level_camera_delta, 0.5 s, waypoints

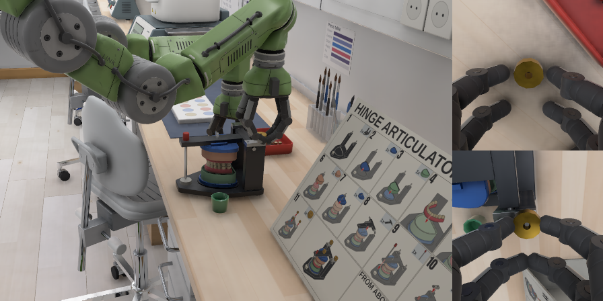R 92 400 977, 0 100 0, 98 0 22, 18, tips 18 -17 146, 18 17 147, -18 6 142, -18 -6 142. L 32 530 1201, 0 100 0, 86 0 -51, 32, tips 19 24 147, 18 -24 147, -18 -23 147, -18 23 146. Base. Camera 1396, 2 41 91, 100 -4 0

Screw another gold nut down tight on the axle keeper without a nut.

R496500500500525500485t500507497i500489496m500496498r500504498 L500500500500500500501t500500500i500499499m500500500r500500500 B500500500
